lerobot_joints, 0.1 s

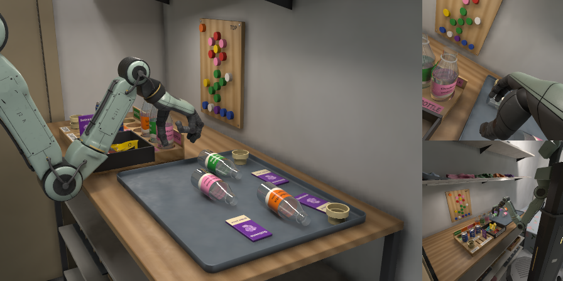R joints -36 14 132 0 -106 9, 469 316 107, 0 12 -99, 87 49 6, 64, tips 20 14 149, 31 97 150, 8 98 150, -13 48 80. Torso joints 514. Base. Camera 684 -979 523, -9 95 -31, 100 9 0
{"j1.pos": -36.0, "j2.pos": 14.5, "j3.pos": 131.7, "j4.pos": 0.4, "j5.pos": -105.5, "j6.pos": 8.9, "grip.pos": 56, "thumb_x.pos": 19.6, "thumb_y.pos": 14.3, "thumb_z.pos": 148.8, "index_x.pos": 31.1, "index_y.pos": 97.1, "index_z.pos": 149.7, "middle_x.pos": 8.2, "middle_y.pos": 98.1, "middle_z.pos": 150.2, "ring_x.pos": -13.5, "ring_y.pos": 48.2, "ring_z.pos": 79.7, "t1.pos": 513.9, "forward.pos": 0.0, "left.pos": 0.0, "turn_left.pos": 0.0}

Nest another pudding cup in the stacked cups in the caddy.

{"j1.pos": -35.0, "j2.pos": 14.5, "j3.pos": 131.4, "j4.pos": 1.0, "j5.pos": -105.0, "j6.pos": 8.2, "grip.pos": 56, "thumb_x.pos": 19.5, "thumb_y.pos": 14.4, "thumb_z.pos": 148.8, "index_x.pos": 31.1, "index_y.pos": 98.2, "index_z.pos": 149.7, "middle_x.pos": 8.2, "middle_y.pos": 98.2, "middle_z.pos": 150.2, "ring_x.pos": -13.4, "ring_y.pos": 48.0, "ring_z.pos": 79.5, "t1.pos": 513.9, "forward.pos": -0.1, "left.pos": 0.0, "turn_left.pos": 0.0}
